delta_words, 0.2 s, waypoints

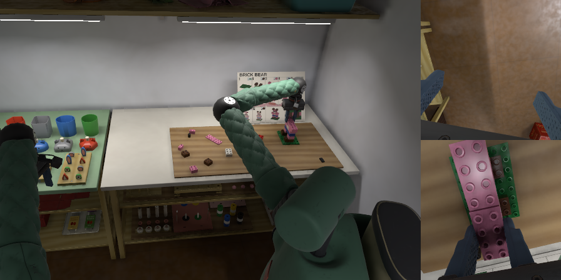R 495 959 1568, 1 100 0, -100 1 -9, 30. L -474 745 713, 0 100 0, -18 0 -98, 110. Base. Camera 1071, 3 58 81, 100 -6 0

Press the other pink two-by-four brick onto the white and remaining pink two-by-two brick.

R down 2 close 9 L right 0 B500500500
